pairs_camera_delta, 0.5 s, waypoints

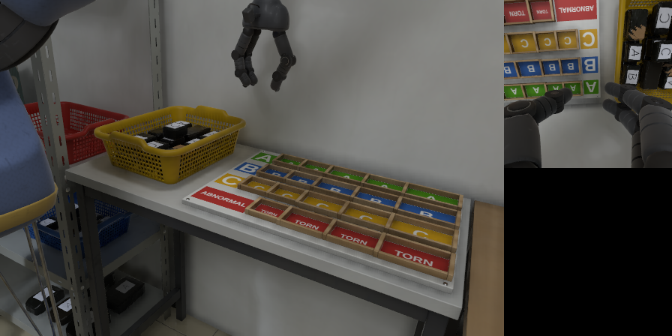R 25 -208 927, -5 92 39, -81 -27 52, 50, tips 0 -37 176, 15 36 178, -15 36 178. Base. Camera 398, 5 -92 -39

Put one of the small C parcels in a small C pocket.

position x=+3 y=+2 z=+0 rotation rx=+0.1 ry=-0.1 rz=+0.1 grip=+1 thumb thumb_x=+0 thumb_y=+0 thumb_z=+0 index index_x=+0 index_y=+0 index_z=+0 middle middle_x=+0 middle_y=+0 middle_z=+0 | base forward=-7 left=+23 turn_left=+0.0
